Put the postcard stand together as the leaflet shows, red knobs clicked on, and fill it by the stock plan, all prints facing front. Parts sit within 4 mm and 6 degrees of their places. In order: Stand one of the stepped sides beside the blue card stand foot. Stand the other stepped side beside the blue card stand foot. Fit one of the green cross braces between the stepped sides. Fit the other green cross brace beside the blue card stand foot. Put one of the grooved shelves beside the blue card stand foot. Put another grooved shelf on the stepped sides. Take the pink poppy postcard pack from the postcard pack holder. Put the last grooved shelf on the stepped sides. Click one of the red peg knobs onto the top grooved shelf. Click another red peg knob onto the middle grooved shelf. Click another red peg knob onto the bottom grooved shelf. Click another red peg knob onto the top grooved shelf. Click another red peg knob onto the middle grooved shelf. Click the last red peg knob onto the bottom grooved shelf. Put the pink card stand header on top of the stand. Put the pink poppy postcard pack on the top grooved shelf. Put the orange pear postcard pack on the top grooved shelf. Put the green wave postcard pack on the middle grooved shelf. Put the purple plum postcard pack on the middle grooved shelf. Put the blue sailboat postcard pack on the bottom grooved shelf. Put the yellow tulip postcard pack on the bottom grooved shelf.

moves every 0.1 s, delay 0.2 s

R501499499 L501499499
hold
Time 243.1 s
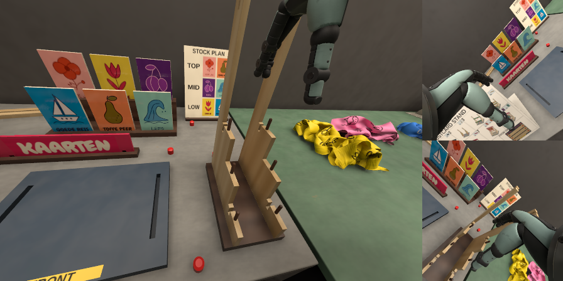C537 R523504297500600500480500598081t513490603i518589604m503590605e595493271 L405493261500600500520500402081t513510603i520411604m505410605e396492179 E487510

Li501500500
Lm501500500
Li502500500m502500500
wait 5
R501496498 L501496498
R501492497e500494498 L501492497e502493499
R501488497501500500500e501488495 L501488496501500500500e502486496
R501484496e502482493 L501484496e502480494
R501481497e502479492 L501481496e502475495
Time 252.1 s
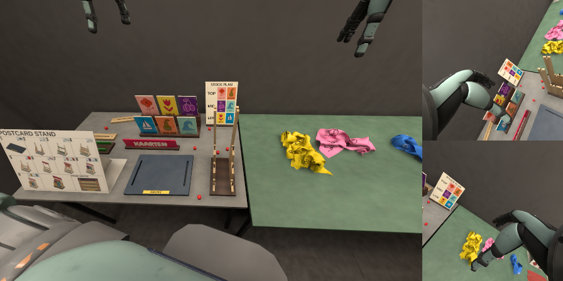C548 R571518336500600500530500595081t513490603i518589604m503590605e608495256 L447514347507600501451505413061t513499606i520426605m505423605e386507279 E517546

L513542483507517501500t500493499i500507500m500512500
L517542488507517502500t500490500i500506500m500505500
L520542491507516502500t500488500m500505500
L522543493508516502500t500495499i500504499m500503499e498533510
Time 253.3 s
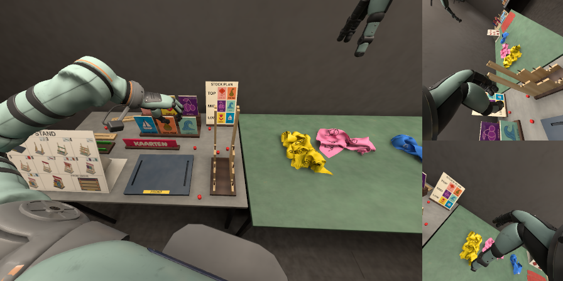C549 R571518336500600500530500595081t513490603i518589604m503590605e608495256 L474572339509595529406518471025t513479604i520442605m505441605e384557298 E517546

L533540499507511504500e528542517
L532540499507510505500e530541513
L532540498507509506500
L531540497507508506500
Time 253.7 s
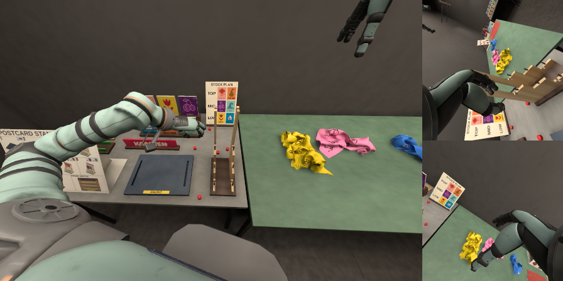C549 R571518336500600500530500595081t513490603i518589604m503590605e608495256 L489590339509592538402514490028t512481604i520441605m505440605e396576305 E517546

L529539497507507507500
L521531498506505507500
L512521499505503506500
L505511499
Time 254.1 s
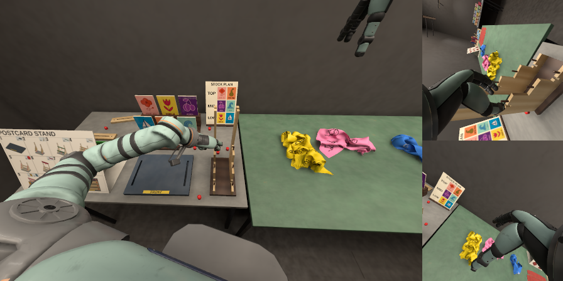C549 R571518336500600500530500595081t513490603i518589604m503590605e607495256 L502608338506588547400505503028t512481604i520441605m505440605e408588307 E517546

L500502499501500501500
L499499499
hold
hold
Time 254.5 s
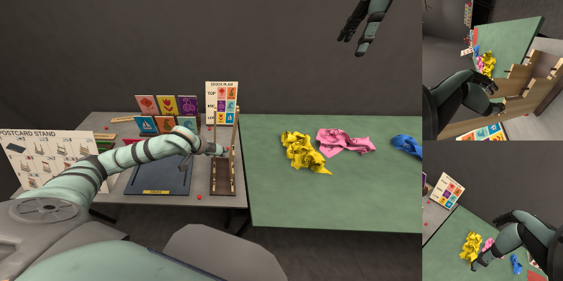C549 R571518336500600500530500595081t513490603i518589604m503590605e607495256 L504612338503586550400500505028t512481604i520441605m505440605e410590307 E517546

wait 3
L499497498
hold
L500498499
hold
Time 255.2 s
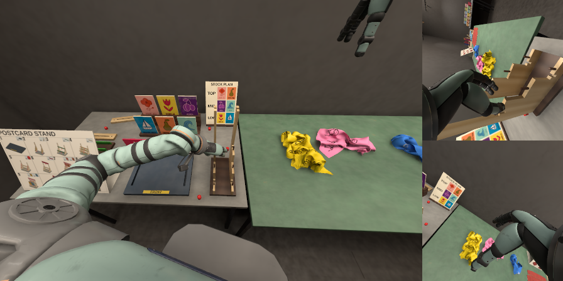C549 R571518336500600500530500595081t513490603i518589604m503590605e607495256 L503612338503587550400500505028t512481604i520441605m505440605e410590307 E517546

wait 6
L500508504
L500518510500499501500
L500521512
L500520511
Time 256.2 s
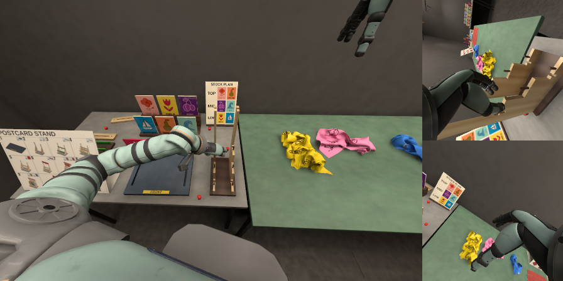C549 R571518336500600500530500595081t513490603i518589604m503590605e607495256 L504615340502587550400500505028t512481604i520441605m505440605e410591307 E517546

L500518510500500500500
L501515508e504508496
L500508505e503506497
hold
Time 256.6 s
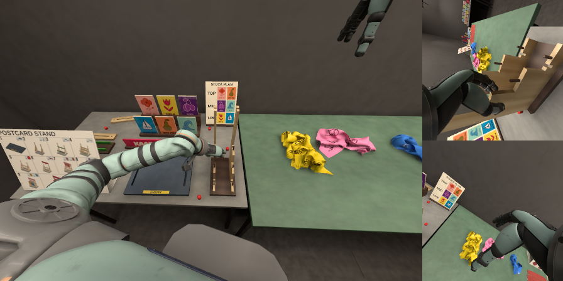C549 R571518336500600500530500595081t513490603i518589604m503590605e607495256 L504624345501587549400499504028t512481604i520441605m505440605e412594305 E517546

hold
hold
Lt500495500i500504500m500505500
hold
Li500504500m500505500
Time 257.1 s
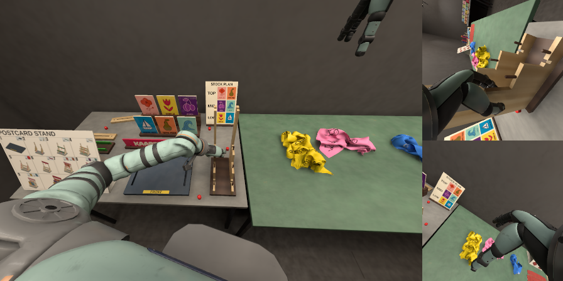C549 R571518336500600500530500595081t513490603i518589604m503590605e607495256 L504626346501587550400499504026t512480604i520441605m505441605e412595304 E517546

Lt500496500i500504500m500505500
Lt500496500i500504500m500505500
Li500504500m500505500
Lt500496500i500504500m500505500
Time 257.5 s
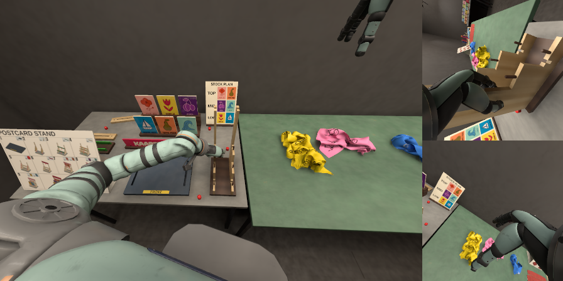C549 R571518336500600500530500595081t513490603i518589604m503590605e607495256 L504626346501587550400499504015t513475604i520447605m505448605e412595304 E517546

Lt500496500i500504500m500505500
Lt500496500i500504500m500505500
Lt500499500i500504500m500501500
L500499499t500501500i499505500
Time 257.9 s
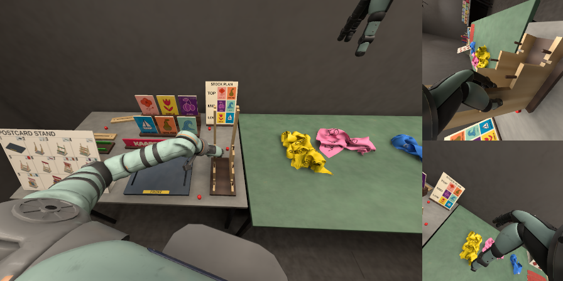C549 R571518336500600500530500595081t513490603i518589604m503590605e607495256 L504626346501587550400499504007t513471605i521451605m505452606e412595304 E517546

hold
Lt500494498i499501499m500504498
Lt501488497i499501499m500506498
Lt501486496i499502498
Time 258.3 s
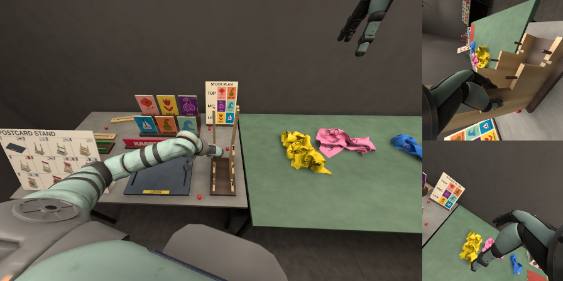C549 R571518336500600500530500595081t513490603i518589604m503590605e607495256 L504626346501587550400499504007t513473605i520454606m505453605e412595304 E517546

Lt501489497
L500496499i499504498m499506497
L500491499
L500485499
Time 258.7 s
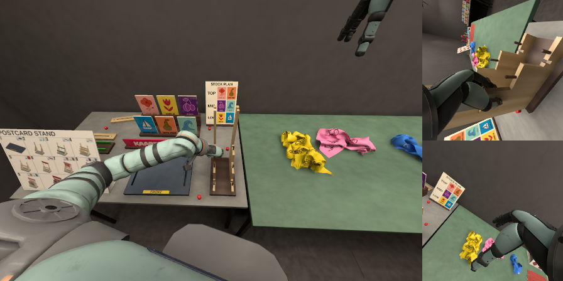C549 R571518336500600500530500595081t513490603i518589604m503590605e607495256 L504626346501587550400499504005t513470604i520453605m506453606e412595305 E517546

L500481499
L500479498
L500480498
L500485499
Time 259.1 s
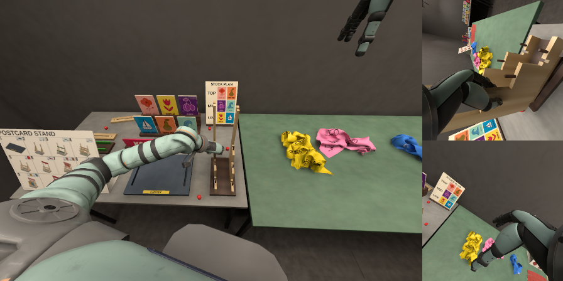C549 R571518336500600500530500595081t513490603i518589604m503590605e607495256 L504619346501587550400499504005t513470605i519453605m506453605e411591307 E517546

hold
hold
hold
L490493498500501502500
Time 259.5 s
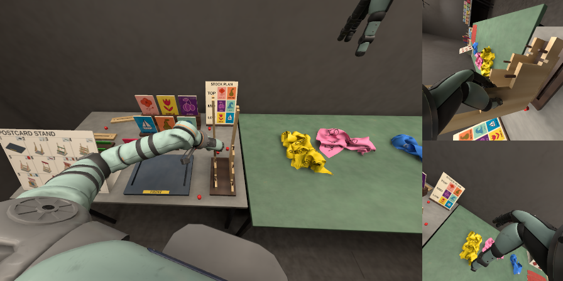C549 R571518336500600500530500595081t513490603i518589604m503590605e607495256 L504615346501587550400499504005t513470605i519453605m506453605e411590309 E517546

L478488496500502504500
L467491495501502504500
L458496494502501503500
L455499495502501501500e461483473
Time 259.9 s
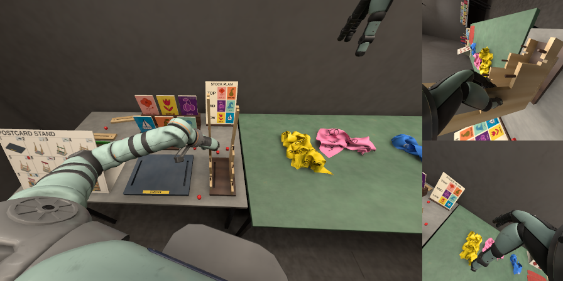C549 R571518335500600500530500595081t513490603i518589604m503590605e607495255 L495612345499586550400495506005t513470605i519452605m506454605e403584307 E517546

L455501497502501500500
L457504501503500499500t499490497i500503499
L463506504503500498500
L475509506503500498500
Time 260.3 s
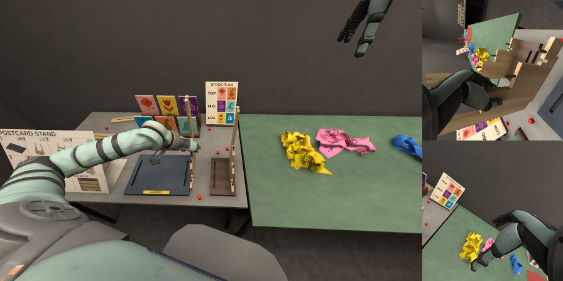C548 R571518336500600500530500595081t513490603i518589604m503590605e608495256 L475614345500585553400495507005t513470605i519452605m506454605e387575295 E517546

L487511506503500498500
L495507503
hold
hold
